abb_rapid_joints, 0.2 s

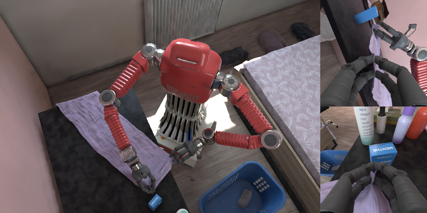R joints 91 17 -81 70 93 -43 71, 714 83 826, 33 70 -64, 91 -42 0, 0, tips 19 -2 147, 18 7 148, -18 4 147, -18 -12 148. L joints 95 62 -123 138 -37 -47 -90, 508 121 812, 80 -56 -20, -4 -38 92, 0, tips 19 6 147, 18 -4 148, -18 -3 147, -18 7 147. Torso joints 268. Camera 992 244 2355, -43 -19 -88, -43 90 2
T_ROB_R: MoveAbsJ [90.5,17.4,-81.2,70.3,93.0,-43.2,70.8], vmax, fine, tool0;
T_ROB_R: g_MoveTo 0.0;
T_ROB_R: Set_thumb [18.7,-2.4,147.4];
T_ROB_R: Set_index [18.4,6.7,148.5];
T_ROB_R: Set_middle [-18.4,4.1,147.2];
T_ROB_R: Set_ring [-18.4,-11.6,147.6];
T_ROB_L: MoveAbsJ [95.3,62.3,-123.0,138.0,-37.2,-47.1,-89.6], vmax, fine, tool0;
T_ROB_L: g_MoveTo 0.0;
T_ROB_L: Set_thumb [18.5,5.5,147.0];
T_ROB_L: Set_index [18.4,-4.1,147.5];
T_ROB_L: Set_middle [-18.4,-2.6,146.6];
T_ROB_L: Set_ring [-18.4,7.1,147.4];
Set_torso [267.6];

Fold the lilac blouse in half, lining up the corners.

T_ROB_R: MoveAbsJ [91.8,18.2,-80.7,71.8,92.8,-43.7,72.8], vmax, fine, tool0;
T_ROB_R: Set_thumb [18.6,25.1,129.6];
T_ROB_R: Set_index [18.4,-34.0,119.6];
T_ROB_R: Set_middle [-18.4,-32.0,121.1];
T_ROB_R: Set_ring [-18.4,28.2,122.6];
T_ROB_L: MoveAbsJ [99.9,66.4,-123.2,137.1,-40.3,-35.5,-92.6], vmax, fine, tool0;
T_ROB_L: g_MoveTo 0.2;
T_ROB_L: Set_thumb [18.8,-22.1,129.7];
T_ROB_L: Set_index [18.4,33.6,120.2];
T_ROB_L: Set_middle [-18.4,32.9,120.5];
T_ROB_L: Set_ring [-18.4,-30.5,121.2];
